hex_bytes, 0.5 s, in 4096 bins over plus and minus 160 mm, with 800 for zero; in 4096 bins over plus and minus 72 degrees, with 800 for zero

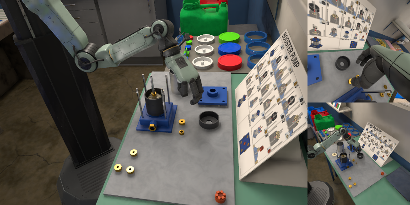R 59 599 797, -1 100 1, 49 2 -87, 56, tips 19 19 148, 31 93 150, 8 94 150, -13 49 79. Base. Camera 1548, -8 61 79, 99 13 0

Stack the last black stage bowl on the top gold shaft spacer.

A6DA71A6A7FD7FF8092AC7FC71D8027F78DE8008018D7801800800800800800800
